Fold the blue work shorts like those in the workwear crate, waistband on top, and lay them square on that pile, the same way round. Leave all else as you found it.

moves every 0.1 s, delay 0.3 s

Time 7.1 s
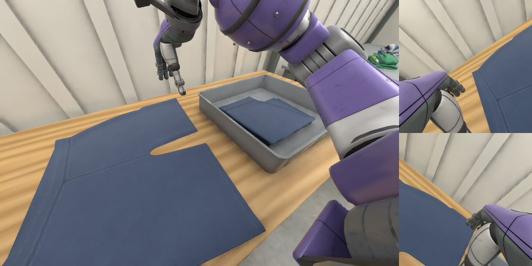C543 R482534336500600500443500582096t515488623i521606624m504606625r487607622e564518324 L406544268500600500557500418096t515512623i521394624m504394625r487393622e388529187 E466543

hold
E511500
E536500
E566500
E589500
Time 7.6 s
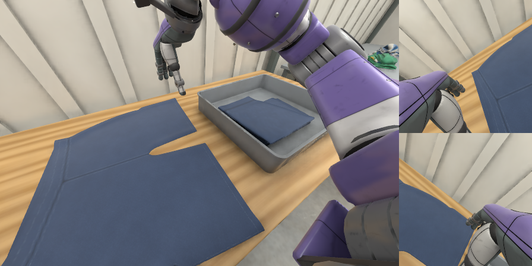C543 R482534336500600500443500582096t515488623i521606624m504606625r487607622e564518324 L406544268500600500557500418096t515512623i521394624m504394625r487393622e388529187 E466543

E591500
E569500
hold
hold
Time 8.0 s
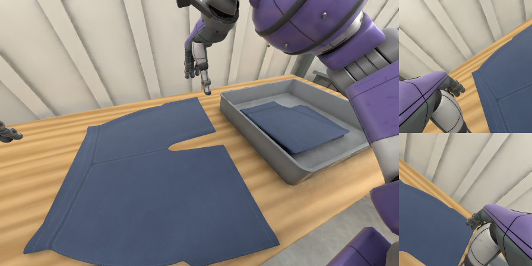C543 R505534338500600500461500592096t515488623i521606624m504606625r487607622e582518309 L416544287500600500539500408096t515512623i521394624m504394625r487393622e382529212 E478543

hold
hold
hold
hold
